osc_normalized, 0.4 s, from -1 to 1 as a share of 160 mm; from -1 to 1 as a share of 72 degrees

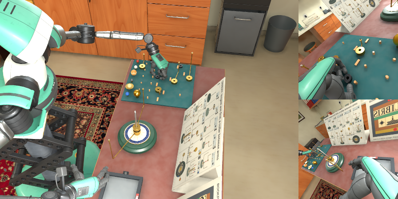R 295 -336 924, -8 88 -48, 96 -5 -27, 96, tips 15 -12 123, 21 106 124, 4 106 125, -13 107 122, -28 104 102. L 596 286 753, -14 -15 -98, -71 70 -1, 17, tips 17 -24 105, 17 -69 107, 6 -44 74, -10 -40 66, -21 -39 59. Base. Camera 492 -870 1869, 3 67 -74, 100 -7 -2

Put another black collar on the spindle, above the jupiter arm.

[0.000, 0.000, 0.000, 0.000, 0.000, 0.000, -1.00, 0.000, 0.000, 0.000, 0.000, 0.000, 0.000, 0.000, 0.000, 0.000, 0.000, 0.000, 0.000, 0.000, 0.000, 0.000, 0.000, 0.000, 0.000, 0.000, 0.000, 0.000, 0.61, -0.002, 0.033, 0.009, -0.001, -0.029, 0.011, -0.002, 0.000, 0.011, 0.001, 0.000, 0.013, -0.001, 0.000, 0.011, 0.000, 0.000, 0.000]
